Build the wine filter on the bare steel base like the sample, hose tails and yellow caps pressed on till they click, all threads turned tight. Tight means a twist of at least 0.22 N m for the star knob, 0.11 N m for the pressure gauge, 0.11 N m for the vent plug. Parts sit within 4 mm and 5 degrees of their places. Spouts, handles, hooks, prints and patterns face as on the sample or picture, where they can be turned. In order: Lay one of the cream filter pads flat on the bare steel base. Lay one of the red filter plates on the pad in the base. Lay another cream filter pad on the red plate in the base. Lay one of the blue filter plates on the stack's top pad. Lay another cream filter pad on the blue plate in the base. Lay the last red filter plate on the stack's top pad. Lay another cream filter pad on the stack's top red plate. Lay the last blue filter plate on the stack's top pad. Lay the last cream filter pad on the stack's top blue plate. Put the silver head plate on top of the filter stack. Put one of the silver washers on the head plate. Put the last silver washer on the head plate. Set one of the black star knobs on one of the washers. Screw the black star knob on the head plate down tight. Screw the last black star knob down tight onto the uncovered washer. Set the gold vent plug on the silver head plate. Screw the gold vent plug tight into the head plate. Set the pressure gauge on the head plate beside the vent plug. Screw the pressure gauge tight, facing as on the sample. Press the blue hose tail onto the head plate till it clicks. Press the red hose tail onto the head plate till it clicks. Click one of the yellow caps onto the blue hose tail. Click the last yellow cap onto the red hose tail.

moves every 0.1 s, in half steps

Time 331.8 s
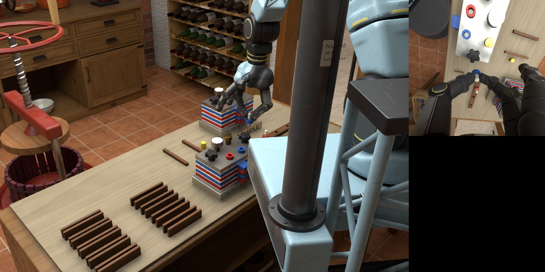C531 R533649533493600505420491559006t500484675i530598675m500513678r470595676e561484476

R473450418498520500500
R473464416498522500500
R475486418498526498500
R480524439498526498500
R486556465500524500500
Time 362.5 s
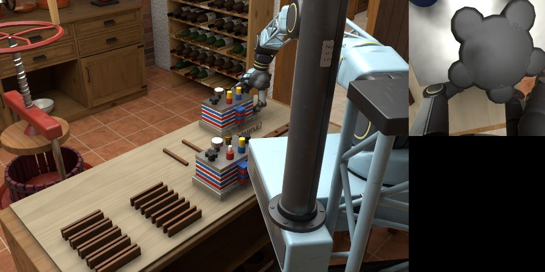C531 R545693629482598496450494586026t500474676i530624657m500523678r470624657e571576528

Rt500505499i500499501m500493498
Rt500517493i500495504m500475489r500497502
Rt500509497i500499501m500486495r500499501
Rt500522490i500495504m500468484r500496503
Rt500534482i500492506m500452469r500492506
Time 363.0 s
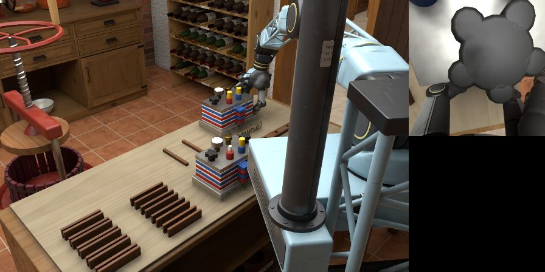C531 R545693629482598496450494586012t500481675i530622659m500516677r470623659e571576528

R500490498t500536479i500492506m500450465r500492506
R500472498t500534481i500492506m500451467r500492506
R500446500t500532482i500492505m500453469r500492505
R500420502t500531483i500492505m500453470r500492505
R500404500i500492505m500454470r500492505
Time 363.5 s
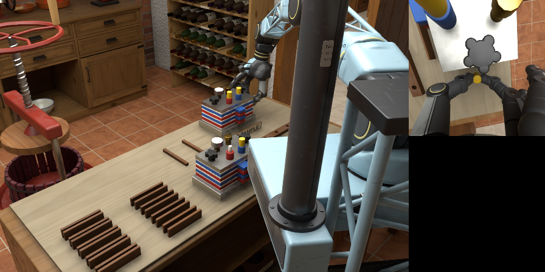C531 R545680629482598497450493586010t500482674i530608669m500516676r470608669e572567527

R500394498t500530484i500492505r500492505
R500392500i500492505m500454471r500492505
R500392500i500492504r500491504
R499394492
R495396478i500496502r500495502
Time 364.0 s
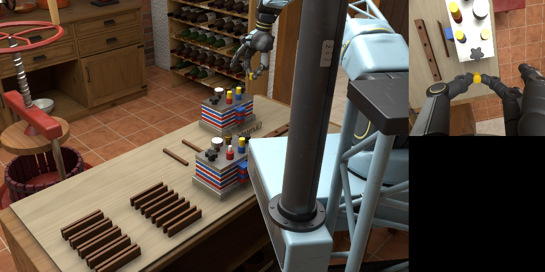C531 R545651627482598497450493586010t500482674i530597675m500516677r470596675e573546522

R491412459e492408465
R486438437
R483462421
R480480407
R478494398
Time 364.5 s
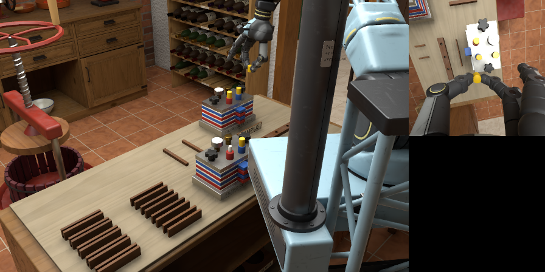C531 R541638610482598497450493586010t500482674i530596676m500516677r470595676e571519510

R477500394
R478502396
R478502396
R476500396
R475500394
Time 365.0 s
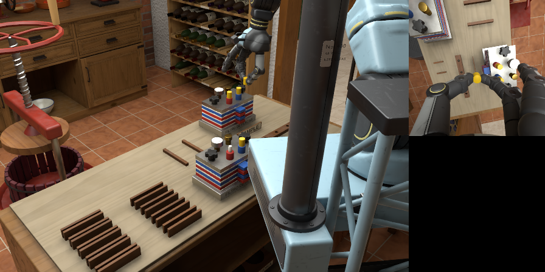C531 R534639579482598497450493586010t500482674i530596676m500516677r470595676e570500496

R477500394
R479500394
R478500396
R476502396
R476502396
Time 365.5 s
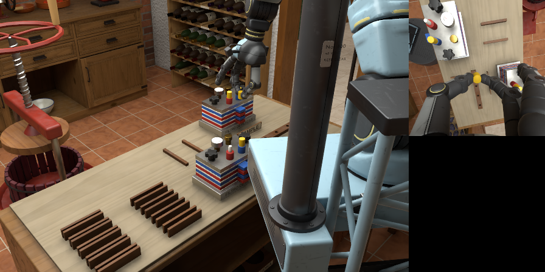C531 R527640550482598497450493586010t500482674i530596676m500516677r470595676e568487482

R477500394
R477500394
R478500396
R476502396
R476506396
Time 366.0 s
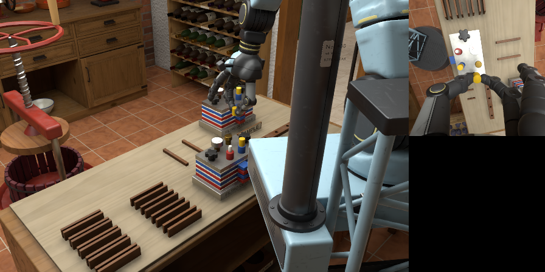C531 R520640521482598497450493586010t500482674i530596676m500516677r470595676e565478468

R478516400
R481534415
R486548433
R492548463
R497536486
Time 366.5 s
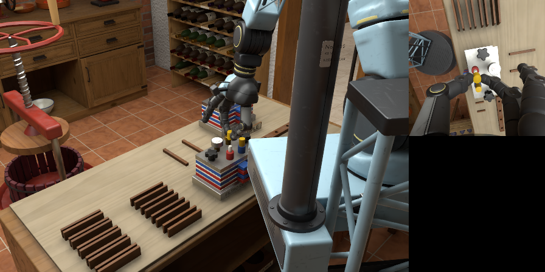C531 R516651504482598497450494586010t500482674i530596676m500516677r470595676e561478467

R500518498
hold
R500498500
hold
hold
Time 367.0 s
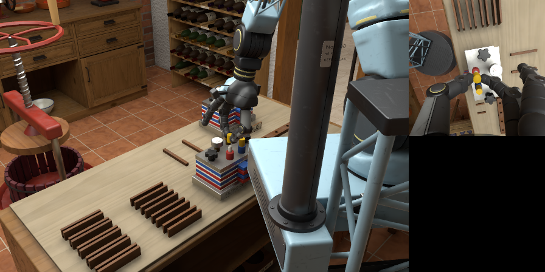C531 R516652504482598496450494586010t500482674i530596676m500516677r470595676e560479469

R500512500502500500500
R502522500504500500500
R500524500504500500500
R500520500
R500516498
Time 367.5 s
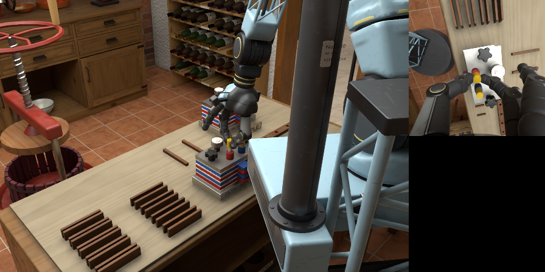C531 R516657504482598499450492586010t500482674i530596676m500516677r470595676e559482473

R500516500
R500516500
R500516500
R500514500
R500514500
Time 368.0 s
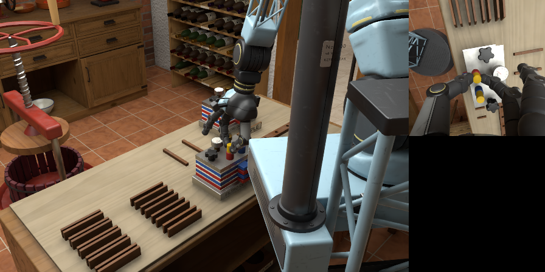C531 R516661504482598499450492586010t500482674i530596676m500516676r470595676e558485477

R500514498
R500520498
R500524500
R498526500t500531483i500499500m500452469
R498526500t500532483m500450467
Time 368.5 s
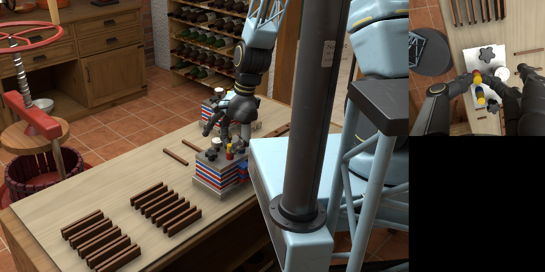C531 R517662504482598499450491586010t500483673i530595676m500516676r470595676e558486478

hold
Rt500533482m500449465
hold
R498518500t500531483i500499500m500451468r500499501
R498510500t500526487i500497501m500457475r500496502
R498504500t500521491i500494502m500463481r500493503
R498500500t500517493i500492503m500471486r500492503
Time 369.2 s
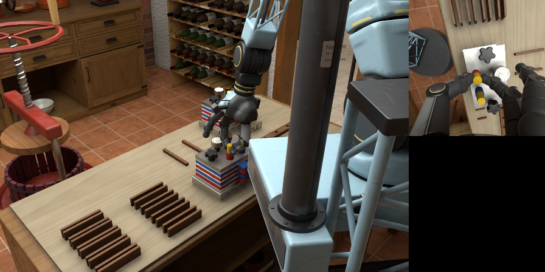C531 R517662504482598499450492586010t500483674i530592677m500516677r470592677e558486478

R498496500t500512496i500492503m500479491r500492503
R500494500t500507498i500495502m500487495r500495502
R500492500t500504499i500502500m500492497r500501500
Rt500504499i500506498m500494498r500504498
Rt500501500i500512495m500499500r500510496
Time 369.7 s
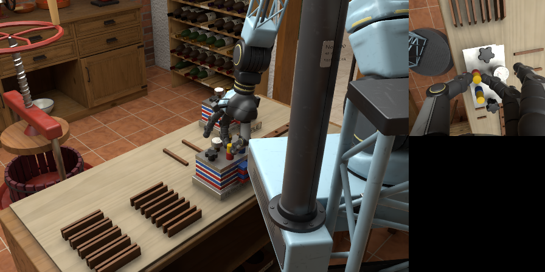C531 R517661504482598499450492586013t500480675i530588679m500517678r470588679e558485477

Ri500517492r500517492
Ri500518491r500518491
Ri500515492r500515491
Ri500510494r500511493
Rt500501499i500504497m500498499r500505497
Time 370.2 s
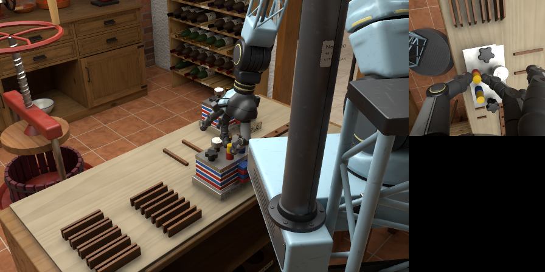C531 R516661504482598499450492586015t500480676i530611668m500518678r470611667e558485477

Rt500501500i500498501m500499500r500498502
Rt500499500i500494504m500501500r500493504
R500500500500502500500i500495503
R500496500t500499500m500501500
R500484500500500500500t500499500m500502500
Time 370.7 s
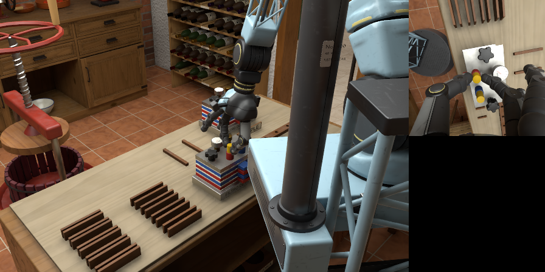C531 R516660504482598499451492587017t500478676i530605671m500519679r470605671e558485477

R500468498500498500500t500497500m500503500
R504446496t500493500i500506496m500507500r500507496
R509430491t500490500i500512492m500509500r500511493
R521422477t500489500i500513491m500511500r500512492
R534424464t500488500i500511492m500511500r500511492e534446410
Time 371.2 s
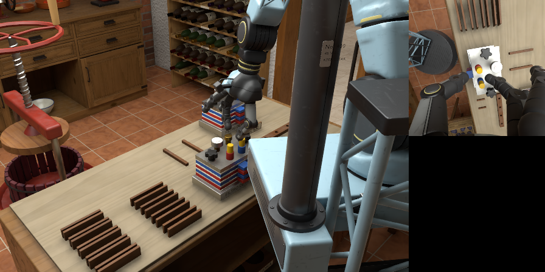C531 R519646501482598499450491586035t500470676i530615664m500528679r470614665e563474462

R541432458t500490500i500508493m500510500r500509493e534452410
R539442460i500506495r500507495e531462416
R528456472
R517472481r500502498
R509488491
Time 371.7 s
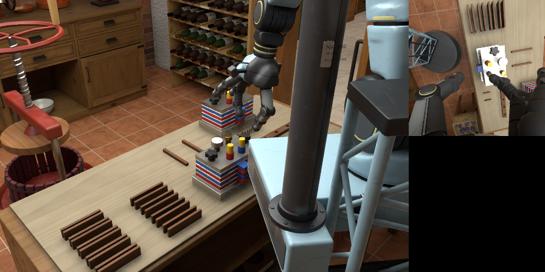C531 R527631492482598499450491586055t500460676i530624657m500538679r470624658e570465441

R504496498
hold
hold
hold
hold
